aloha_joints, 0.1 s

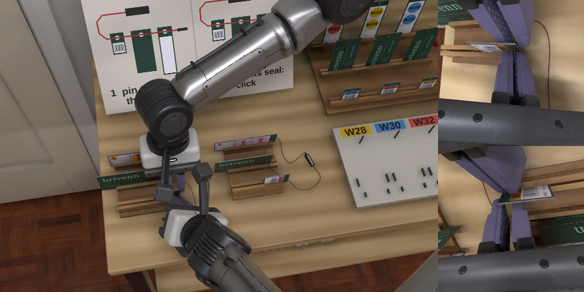R joints 1 -9 -19 73 7 -72 107, 361 3 40, 0 27 -96, 100 0 0, 8. L joints 31 27 -97 71 68 3 114, 364 50 29, 30 -71 -63, -88 4 -47, 2. Torso joints 668. Base. Camera 360 378 884, -9 -45 -89, -98 17 2
[0.533, 0.472, -1.688, 1.247, 1.190, 0.056, 1.987, 0.02, 0.013, -0.164, -0.336, 1.281, 0.117, -1.258, 1.874, 0.08, 0.668, 0.000, 0.000, 0.000]

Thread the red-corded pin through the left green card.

[0.536, 0.471, -1.690, 1.247, 1.191, 0.056, 1.988, 0.00, 0.012, -0.164, -0.336, 1.282, 0.116, -1.258, 1.874, 0.09, 0.668, 0.000, 0.000, 0.000]
